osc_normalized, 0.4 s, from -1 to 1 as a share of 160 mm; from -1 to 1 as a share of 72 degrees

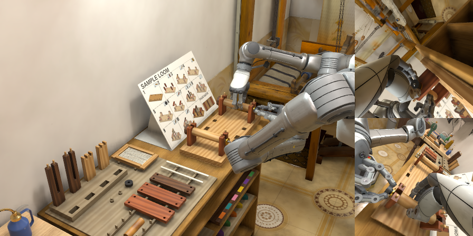R 663 -20 849, 3 -8 -100, -39 92 -9, 26, tips 15 26 134, 26 68 136, 7 68 135, -11 47 60. L 590 -55 840, 92 39 1, -38 90 22, 21, tips 15 -31 134, 26 -68 135, 7 -69 135, -11 -47 60. Base. Camera -424 1069 1678, 71 -49 -51, -58 -82 -2

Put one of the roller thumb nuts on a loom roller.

[0.000, 0.000, 0.000, 0.000, 0.000, 0.000, 0.79, 0.000, 0.000, 0.000, 0.000, 0.000, 0.000, 0.000, 0.000, 0.000, 0.000, 0.000, 0.000, 0.001, 0.002, -0.002, 0.559, 0.239, -0.006, 0.89, 0.000, -0.001, -0.007, 0.000, 0.000, 0.000, 0.000, 0.000, 0.000, 0.000, 0.000, 0.000, 0.000, 0.000, 0.000]
